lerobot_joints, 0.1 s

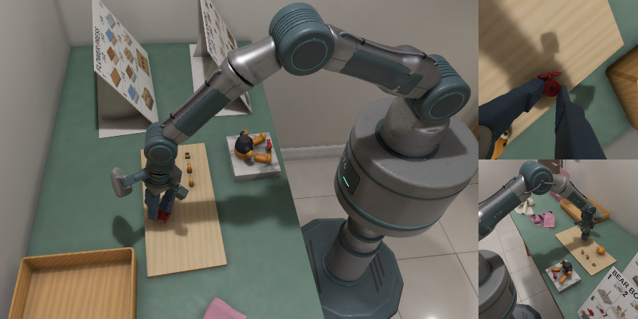R joints -9 59 77 11 34 50, 725 139 42, 16 13 -98, 75 63 21, 26. Torso joints 249. Base. Camera 585 723 970, -8 -63 -77, -100 6 5
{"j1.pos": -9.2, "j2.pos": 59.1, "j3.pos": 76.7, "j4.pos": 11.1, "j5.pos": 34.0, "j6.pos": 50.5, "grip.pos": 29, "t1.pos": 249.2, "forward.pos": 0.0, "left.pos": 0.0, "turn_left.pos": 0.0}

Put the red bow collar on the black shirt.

{"j1.pos": -7.0, "j2.pos": 52.7, "j3.pos": 86.5, "j4.pos": 13.4, "j5.pos": 31.8, "j6.pos": 42.6, "grip.pos": 22, "t1.pos": 249.3, "forward.pos": 0.2, "left.pos": 0.3, "turn_left.pos": 0.0}
